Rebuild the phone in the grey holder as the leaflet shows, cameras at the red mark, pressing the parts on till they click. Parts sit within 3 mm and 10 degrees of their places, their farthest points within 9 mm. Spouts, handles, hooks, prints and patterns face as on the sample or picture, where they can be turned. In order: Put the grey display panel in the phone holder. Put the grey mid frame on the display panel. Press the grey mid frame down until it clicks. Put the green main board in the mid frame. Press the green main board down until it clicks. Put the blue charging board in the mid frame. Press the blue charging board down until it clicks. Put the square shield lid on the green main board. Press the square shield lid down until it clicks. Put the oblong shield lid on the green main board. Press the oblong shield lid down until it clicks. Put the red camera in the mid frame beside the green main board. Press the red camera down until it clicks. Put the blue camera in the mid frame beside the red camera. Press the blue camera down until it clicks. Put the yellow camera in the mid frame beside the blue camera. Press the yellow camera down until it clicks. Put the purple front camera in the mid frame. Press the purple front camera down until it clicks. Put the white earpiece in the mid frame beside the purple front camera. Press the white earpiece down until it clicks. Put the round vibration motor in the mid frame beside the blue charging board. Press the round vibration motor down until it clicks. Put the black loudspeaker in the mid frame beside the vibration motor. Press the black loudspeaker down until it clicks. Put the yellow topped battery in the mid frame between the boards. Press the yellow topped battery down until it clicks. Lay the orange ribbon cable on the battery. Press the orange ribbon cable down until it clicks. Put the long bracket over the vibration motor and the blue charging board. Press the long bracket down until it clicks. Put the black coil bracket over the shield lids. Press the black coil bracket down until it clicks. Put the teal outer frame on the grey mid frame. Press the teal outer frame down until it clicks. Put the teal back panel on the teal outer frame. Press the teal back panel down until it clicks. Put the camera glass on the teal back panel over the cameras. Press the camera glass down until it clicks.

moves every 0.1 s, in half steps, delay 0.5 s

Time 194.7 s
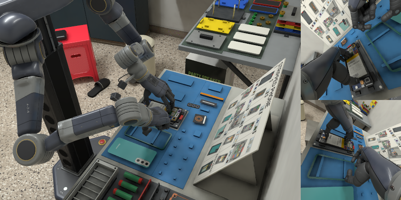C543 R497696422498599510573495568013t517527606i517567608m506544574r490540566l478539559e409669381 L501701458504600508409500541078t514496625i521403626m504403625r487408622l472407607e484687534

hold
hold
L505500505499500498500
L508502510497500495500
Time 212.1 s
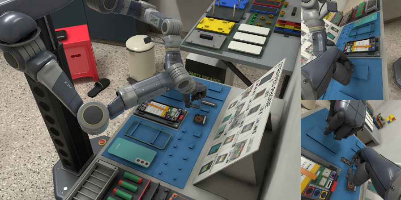C543 R532700457508599493551502586003t518533605i519559607m507543573r490540565l478539558e451657398 L514696483492599493491506599000t521456581i517452625m506456574r490460566l478461560e487661582

R490508498 L500500500
hold
hold
hold
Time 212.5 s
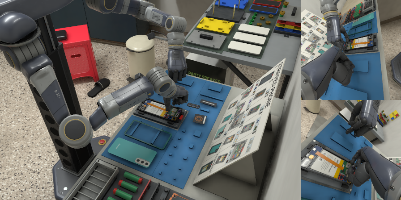C543 R514701453500600494554505584003t517533606i518560608m506543574r490540566l478539560e440661390 L515696487491599494494505600000t521456581i517452625m506456574r490460566l478461560e486660584

R498502500
R498506500
R496510499
R496512499502500499500
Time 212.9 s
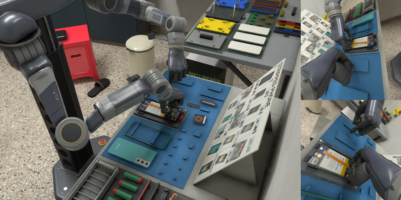C543 R511702452498600493554507584004t517533606i518561608m506543574r490540566l478539560e438662389 L516696487491599494494505600000t521456581i517452625m506456574r490460566l478461560e486660584

R498512500
R498508500
hold
hold
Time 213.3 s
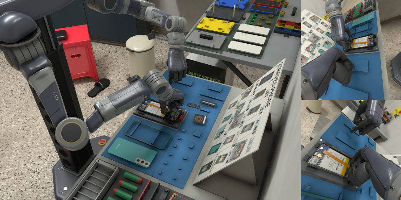C543 R511703452498600493554507584004t517533606i518561608m506543574r490540566l478539560e438663389 L516696487491599494494505600000t521456581i517452625m506456574r490460566l478461560e486660584

R498500500
hold
hold
hold
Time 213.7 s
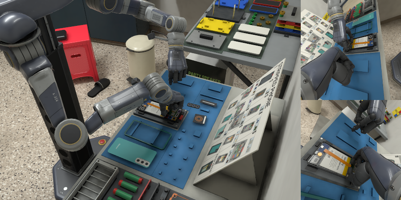C543 R511706452498600494554506584004t517533606i518561608m506543574r490540566l478539560e436664390 L515696487491599494494505600000t521456581i517452625m506456574r490460566l478461560e486660584

Rt500505500i501495500
hold
Ri501495500
Rt500498500i500499500
Rt500500498i500497498m500500499r500500499l501500499
Rt501503497i501495497m500500497r500500497l501500497
hold
Rm500500497r500500497l501500497
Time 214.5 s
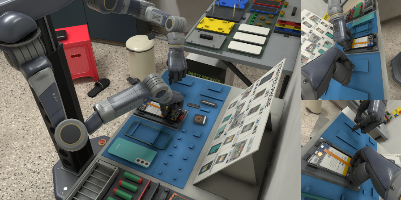C543 R511706452498600494554506584000t517537607i519557608m506543574r490540566l478539560e436664390 L516696487491599494494505600000t521456581i517452625m506456574r490460566l478461560e486660584

Rt500505498m500500497r500500497l501500498
Rm500500497r500500497l500500498
Rm500500497r500500497l500500498
R496492499500498500500
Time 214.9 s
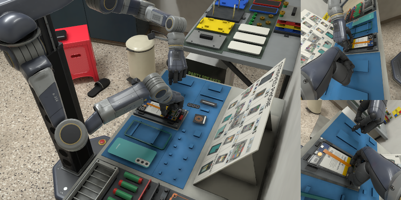C543 R511706452498600494554506584000t518535606i519556608m506543572r490540565l479539558e436664390 L516696487491599494494505600000t521456581i517452625m506456574r490460566l478461560e486660584

R496482499i500495498m500500497r500500497l500501498
R501476504500494500500
R507478512502486500500m500500497r500501498l500501498
R508490510504484501500
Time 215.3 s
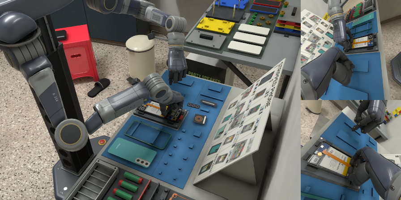C543 R511706452498600494554506584000t517536606i519556608m506543569r490540561l479540555e436664390 L516696487491599494494505600000t521456581i517452625m506456574r490460566l478461560e486660584

R503510505
R498518500i501495497m500501498r499501499l500501499e500500500
R496510499500498500500e500498498
hold
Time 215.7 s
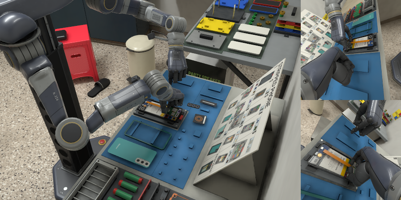C543 R511702453498600494551506586000t517536606i518556608m506544566r491540558l479540553e438663390 L515696487491599494494505600000t521456581i517452625m506456574r490460566l478461560e486660584

R498500500500500500500m500501500r500501499
hold
R498500501
R498500501504502501500
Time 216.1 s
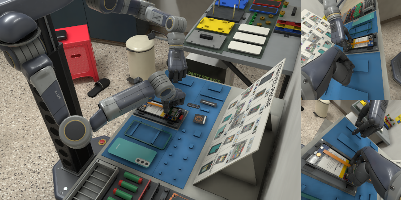C543 R512704454498600496546505589000t517536606i518556608m506544563r490541557l478541552e440662391 L516696487491599494494505600000t521456581i517452625m506456574r490460566l478461560e486660584

R498504501
R500506500504502501500
R500506500
R498502500
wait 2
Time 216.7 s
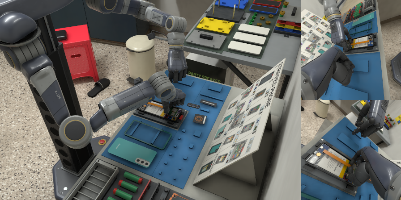C543 R512704454497600497546504589000t517536606i519556608m506545563r490542556l478542551e440663391 L516696487491599494494505600000t521456581i517452625m506456574r490460566l478461560e486660584

Rt500502499i500497498
Rt499500500i500499500
Rt500498500i500502500
Rt500497500i500503500
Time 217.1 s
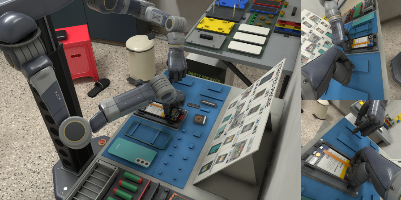C543 R513706454497600499546503589000t517536606i519556608m506545563r490542556l478542551e439663391 L516696487491599494494505600000t521456581i517452625m506456574r490460566l478461560e486660584

Rt500495500i499507500m500500501r500500501l500500501
Rt500493501i499509500m500499505r500500503
Rt500495500m500500506r500499503l501498505
Rm500500506r500498507l500498504
Rm500500506
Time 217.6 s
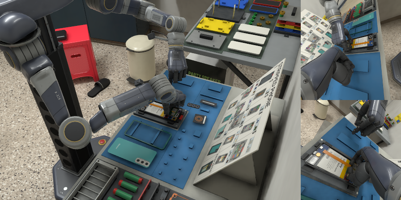C543 R513706454497600498546503588000t517535606i518556608m506545563r490542556l478542551e439663391 L516696487491599494494505600000t521456581i517452625m506456574r490460566l478461560e486660584

Ri499502500m500499505l501498503
R498498501r500500502l501499503
Rr500500502
R498492501m500500501 L495500495
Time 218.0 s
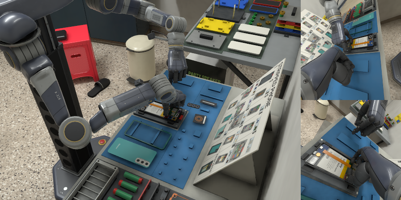C543 R513706454497600498546503588011t517528607i518564608m506544567r490542559l478541553e439663391 L515696487491599494494505600000t521456581i517452625m506456574r490460566l478461560e486660584

R500482502500500498500i499502500l500500501 L491500486500496500500
R512476503499500496500i500501500 L484502472500492500500
R531476507498500491500 L476504455500488498500e519504480
R556484513496500489500i500499500 L469504437500482498500
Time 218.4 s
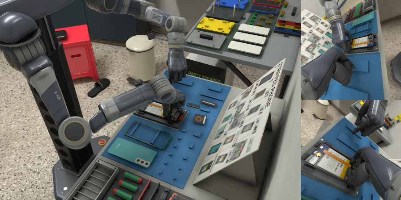C543 R513706454497600498546503588012t517528606i517565608m506544573r490540564l479538558e439663391 L515696487491599494494505600000t521456581i517452625m506456574r490460566l478461560e486660584

R578492516496498489500 L462506423500478500500
R592498519498498489500 L462506423498480500500
R596500520498500489500 L466504435498482500500
R596498520497500487500e561466557 L473502450500484500500
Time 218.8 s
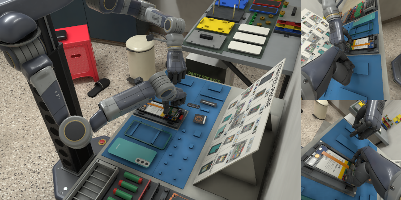C543 R514702455498600498547502588013t517528606i517567608m506544574r490540566l479539559e440662391 L514696484491599494491505599000t521456581i517452625m506456574r490460566l478461560e487661582

R594498520497500485500e557464563 L480502464500488500500
R584502518497500487500 L487500478
R565514513496500489500
R541522508498500489500
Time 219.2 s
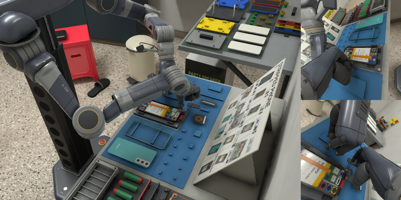C543 R530701458506600496546501589012t517528606i517566608m506544574r490540566l479539559e451657398 L507698469493600493477505597000t521456581i517452625m506456574r490460566l478461560e494664573

R518524502498500491500
R504518499
R499508498
R497500497500500498500
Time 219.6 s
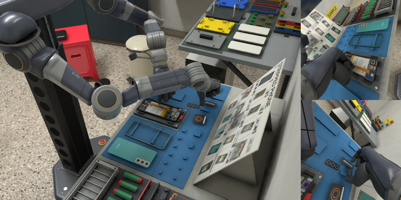C543 R551701462514599494546499589012t517528606i517566608m506544574r490540566l479539559e463650412 L503698460493599493469505595000t521456581i517452625m506456574r490460566l478461560e496668565

R496498499 L498500500
hold
R496502499 L496502501
R499508498 L493508503
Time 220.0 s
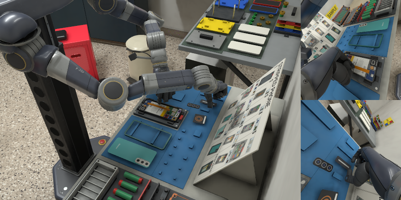C543 R558706463519598493545498589012t517528606i517566608m506544574r490540566l479539559e466650418 L503698460493599493469505595000t521456581i517452625m506456574r490460566l478461560e496668565

R500512498 L493516503
R500514498 L493520503
R498512500 L495520503500498498500
L495520503
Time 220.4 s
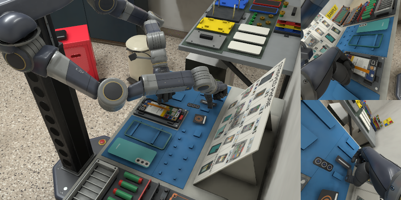C543 R558706463519598493545498589012t517528606i517566608m506544574r490540566l479539559e466650418 L503698460493599492469505595000t521456581i517452625m506456574r490460566l478461560e496668565

L495522503502500500500
R499498498 L497522503
hold
hold
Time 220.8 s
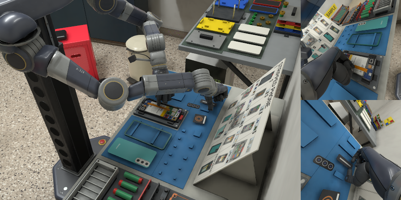C543 R558709463519598493545498589012t517528606i517566608m506544574r490540566l479539559e466651420 L502701461493599492469505595000t521456581i517452624m506456574r490460566l478461560e494669566

Li500498501
hold
Li500497501
Li499497501
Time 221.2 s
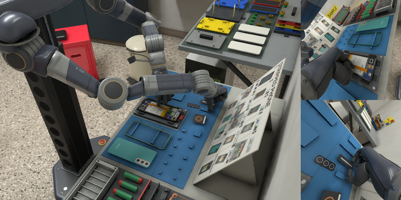C543 R558709463520598493545498589012t517528606i517566608m506544574r490540566l479539559e466651420 L502702461494599490469507595000t521456581i517453624m506456574r490460566l478461560e493670567

hold
R500498500 Li499496501
hold
hold
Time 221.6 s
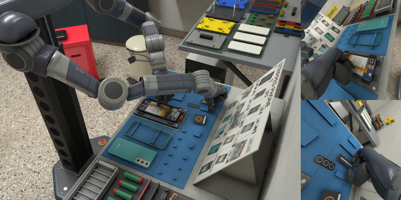C543 R558709463520598493545498589012t517528606i517566608m506544574r490540566l479539559e466651420 L502702461494599490469507595000t521456581i518454624m506456574r490460566l478461560e493670567

L495520503i499495502
hold
Rt500504500i500496500
Rt500505500i500495500
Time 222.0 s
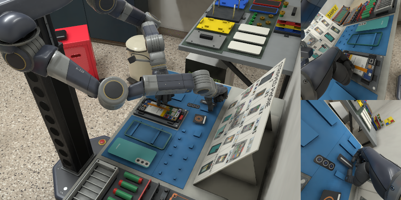C543 R558709463520598493545498589012t517528606i517566608m506544574r490540566l479539559e466651420 L502702461494599490469507595000t521456580i517454624m506456574r490460566l478461560e493670567

Ri500495500 Li499496501
Ri501495500 Li499497501
R498500500500498500500t500499500i500498499
Rt501501498i501496497m500500497r500501498l500501498
R499500498r500500497l501500497 Li499496501
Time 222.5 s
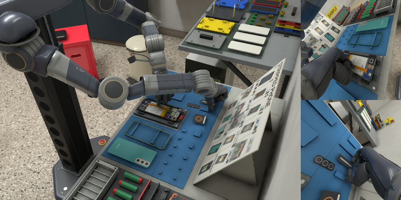C543 R558709463520598493545498589011t517528606i517566608m506544574r490540566l479539559e466651420 L502702461494599490469507595000t521456581i517453624m506456574r490460566l478461560e493670567

Rt501504499i501496499m500500497l501501497 Li499495501
Rm500500497r500500497l501501498
Rm500500497r500500497l500500498 Li499494502
Rm500500497l500500498 Li499495502
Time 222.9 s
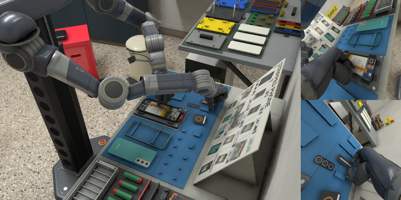C543 R558709463520598493545498589007t517531607i518562609m506544574r490540566l479539559e466651421 L502702461494599490469507595000t521456581i517453624m506456574r490460566l478461560e493670567

R498500500i500496498m500500497r500501497 Li499494502
R498490500500504500500 L495512503
R498478500500510500500m500500498l500501499 L497502505504504501500
R492460498500518498500 L496486516504508501500
